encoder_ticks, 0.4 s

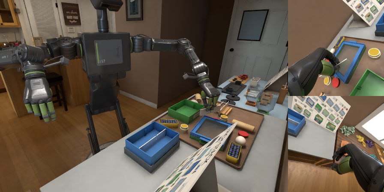R joints 57 79 -51 120 67 -74 40, 442 -346 219, -7 0 -100, 100 1 -7, 17, tips 15 31 125, 24 63 125, 6 63 125, -10 41 66, -21 39 60. L joints 85 70 -104 95 62 -31 33, 550 373 114, 12 0 -99, -98 16 -11, 0, tips 15 -41 124, 23 -53 125, 6 -53 125, -10 -42 56, -22 -42 51. Torso joints 449. Base. Camera 1032 -295 512, -80 45 -40, 49 87 0
2701,2941,1471,3416,2812,1208,2506,17,15,31,125,24,63,125,6,63,125,-10,41,66,-21,39,60,3014,2841,864,3128,2757,1691,2420,0,15,-41,124,23,-53,125,6,-53,125,-10,-42,56,-22,-42,51,449,0,0,2048

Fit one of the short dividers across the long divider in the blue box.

2701,2939,1470,3411,2812,1209,2503,17,15,31,125,24,63,125,6,63,125,-10,40,66,-21,39,59,3014,2837,864,3124,2758,1690,2420,0,17,-60,116,21,-44,121,5,-43,120,-10,-42,57,-21,-41,52,449,-30,82,1911
